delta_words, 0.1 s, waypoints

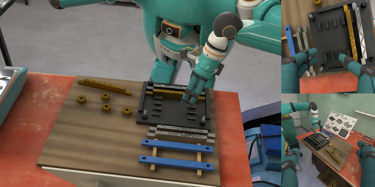R -126 407 1120, 42 32 -85, -83 -23 -50, 126, tips 0 -75 146, 12 74 147, -12 74 147. L 166 626 766, -28 96 -3, 35 13 93, 47, tips 0 33 145, 12 -32 147, -12 -31 147. Base. Camera 725, 2 63 78, 100 -3 0

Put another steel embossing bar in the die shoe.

R right 0 L right 29 down 7 near 75 tipnear 13 cw 16 tipright 5 open 1t500500500i500500500m500500500 B501500500
